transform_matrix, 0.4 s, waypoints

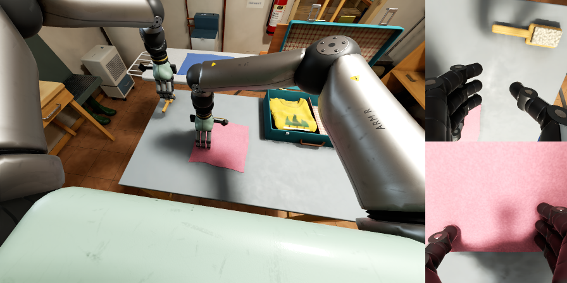R 491 96 20, 0 0 -100, -100 -2 0, 100, tips 0 -60 144, 23 58 147, 0 58 146, -23 58 147. L 635 284 133, 0 1 -100, 100 3 0, 34, tips 0 27 145, 23 -26 147, 0 -25 147, -23 -26 147. Base. Head 8 58. Camera 124 11 575, 52 7 -85, 14 -99 0
right matrix: 0.021 -1.000 -0.001 0.491 -1.000 -0.021 -0.003 0.096 0.003 0.001 -1.000 0.020; gripper: 0.100; thumb: 0.000 -0.060 0.144; index: 0.023 0.058 0.147; middle: 0.000 0.058 0.146; ring: -0.023 0.058 0.147
left matrix: -0.025 1.000 -0.002 0.635 1.000 0.025 0.006 0.284 0.006 -0.002 -1.000 0.133; gripper: 0.034; thumb: 0.000 0.027 0.145; index: 0.023 -0.026 0.147; middle: 0.000 -0.025 0.147; ring: -0.023 -0.026 0.147
base: 0.000 0.000 0.000
head: 0.140 1.013

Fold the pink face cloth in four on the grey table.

right matrix: -0.034 -0.999 0.007 0.567 -0.999 0.034 -0.003 0.121 0.003 -0.007 -1.000 0.019; gripper: 0.099; thumb: 0.000 -0.060 0.145; index: 0.023 0.057 0.147; middle: 0.000 0.057 0.147; ring: -0.023 0.057 0.147
left matrix: -0.025 1.000 -0.002 0.635 1.000 0.025 0.006 0.284 0.006 -0.002 -1.000 0.132; thumb: 0.000 0.026 0.145; middle: 0.000 -0.026 0.147; ring: -0.023 -0.026 0.146
